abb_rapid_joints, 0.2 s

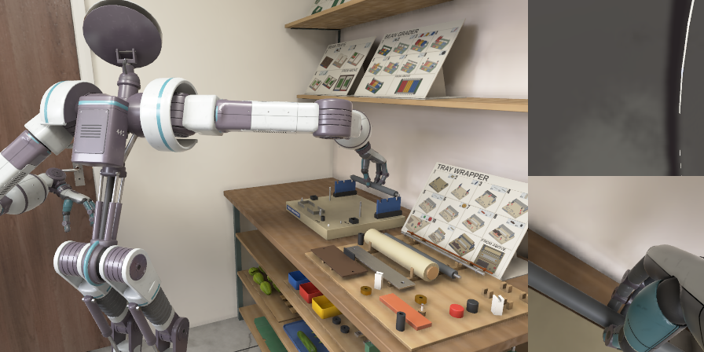R joints 90 87 -83 86 56 -57 66, 625 -815 963, 0 0 -100, 59 -80 0, 19, tips 21 39 153, 30 79 154, 6 79 155. L joints -25 31 34 130 98 -102 -63, 154 340 845, -37 -28 -89, -25 95 -19, 93, tips 21 -1 153, 30 -115 154, 6 -115 154. Torso joints 496. Base. Camera -1045 -809 1397, 93 27 -24, 28 -96 -2
T_ROB_R: MoveAbsJ [90.2,87.3,-82.8,85.8,55.6,-56.8,66.3], vmax, fine, tool0;
T_ROB_R: g_MoveTo 19.3;
T_ROB_R: Set_thumb [21.5,39.1,153.0];
T_ROB_R: Set_index [30.0,78.5,154.2];
T_ROB_R: Set_middle [6.1,79.1,154.6];
T_ROB_L: MoveAbsJ [-25.4,30.5,33.7,129.9,97.7,-102.4,-62.8], vmax, fine, tool0;
T_ROB_L: g_MoveTo 92.9;
T_ROB_L: Set_thumb [21.5,-1.3,153.1];
T_ROB_L: Set_index [29.8,-114.8,154.5];
T_ROB_L: Set_middle [6.0,-114.5,154.4];
Set_torso [496.5];
Set_base [0.0,0.0,0.0];

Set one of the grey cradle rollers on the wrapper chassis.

T_ROB_R: MoveAbsJ [89.8,87.1,-82.9,85.7,55.4,-56.5,66.6], vmax, fine, tool0;
T_ROB_R: g_MoveTo 4.4;
T_ROB_R: Set_thumb [25.5,67.1,143.1];
T_ROB_R: Set_index [28.9,60.8,148.3];
T_ROB_R: Set_middle [6.1,68.1,149.6];
T_ROB_L: g_MoveTo 93.0;
T_ROB_L: Set_thumb [21.7,-1.6,152.7];
T_ROB_L: Set_index [29.8,-114.6,154.1];
T_ROB_L: Set_middle [5.9,-114.8,154.4];
Set_base [0.1,0.1,0.0];
